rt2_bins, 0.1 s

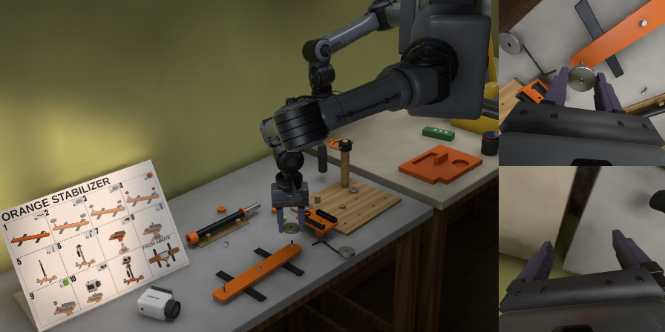R 395 -308 104, 0 0 -100, 0 100 0, 94. L 363 256 91, 0 0 -100, 96 27 0, 43. Base. Camera -32 1708 1049, 29 -84 -46, -95 -30 -6

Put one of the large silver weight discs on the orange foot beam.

0 128 128 128 128 128 128 0 128 128 120 128 128 128 166 128 128 128
